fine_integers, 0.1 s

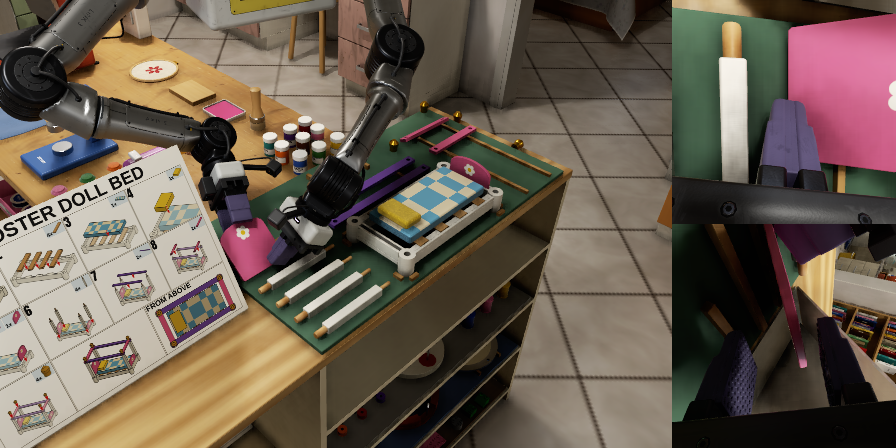R 461 -261 71, 86 -10 -50, 51 15 85, 46. L 548 -218 37, -9 -60 -79, -97 -12 21, 0. Base. Camera 1365 -548 817, -68 37 -63, 48 88 1
46086,-26111,7056,14715,16157,7303,4607,54842,-21804,3729,19624,-16166,4436,0,0,0,0

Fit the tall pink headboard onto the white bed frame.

46716,-25996,6656,14722,16158,7304,4607,54774,-21839,3699,19622,-16168,4433,6,2,-8,1
